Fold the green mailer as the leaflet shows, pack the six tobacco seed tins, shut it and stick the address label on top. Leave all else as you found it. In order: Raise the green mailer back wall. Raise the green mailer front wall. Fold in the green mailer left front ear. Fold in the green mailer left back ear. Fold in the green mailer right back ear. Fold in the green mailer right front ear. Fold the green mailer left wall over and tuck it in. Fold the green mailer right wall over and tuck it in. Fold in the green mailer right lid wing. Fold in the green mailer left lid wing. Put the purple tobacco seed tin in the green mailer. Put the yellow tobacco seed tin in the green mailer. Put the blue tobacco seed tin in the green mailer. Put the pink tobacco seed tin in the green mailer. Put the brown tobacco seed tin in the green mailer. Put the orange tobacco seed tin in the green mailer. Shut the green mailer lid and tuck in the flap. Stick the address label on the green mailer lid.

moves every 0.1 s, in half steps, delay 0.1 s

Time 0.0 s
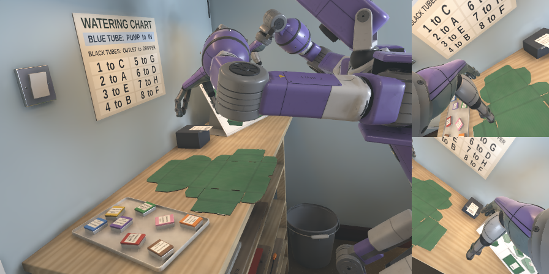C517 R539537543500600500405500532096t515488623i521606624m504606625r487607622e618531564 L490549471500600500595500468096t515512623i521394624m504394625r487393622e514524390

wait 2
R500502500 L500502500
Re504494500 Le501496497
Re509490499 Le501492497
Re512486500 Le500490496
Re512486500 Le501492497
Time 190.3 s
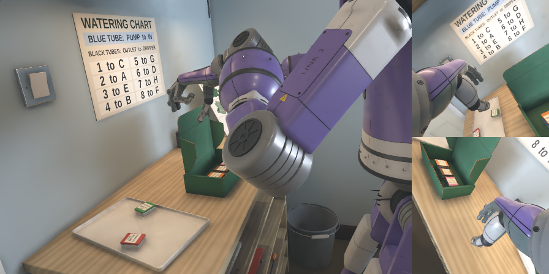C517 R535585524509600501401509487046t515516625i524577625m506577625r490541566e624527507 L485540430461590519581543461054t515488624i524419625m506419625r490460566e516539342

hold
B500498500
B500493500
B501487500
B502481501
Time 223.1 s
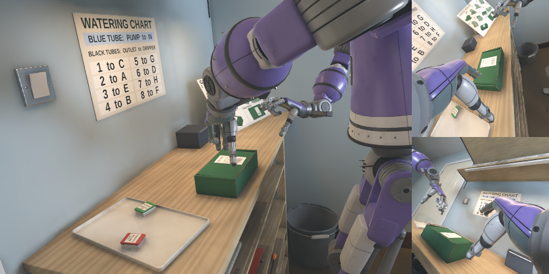C517 R552572501423548458450414495096t515488623i524606624m507606625r490540566e641518555 L506567422500600500518501402096t515512623i524399626m506394626r490460566e539493335

hold
hold
hold
hold
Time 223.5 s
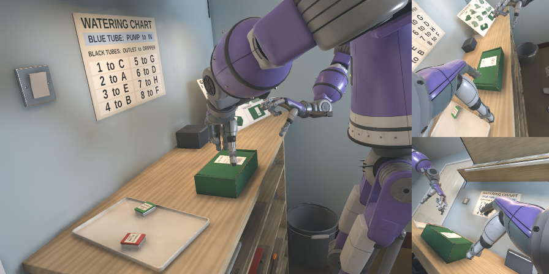C517 R552572501423548458450414495096t515488623i524606624m507606625r490540566e641518555 L506567422500600500518500402096t515512623i524399626m506394626r490460566e539493335

hold
hold
hold
hold
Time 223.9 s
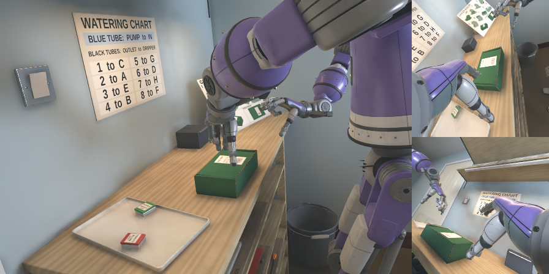C517 R552572501423548458450414495096t515488623i524606624m507606625r490540566e641518555 L506567422500600500518500402096t515512623i524399626m506394626r490460566e539493335

done
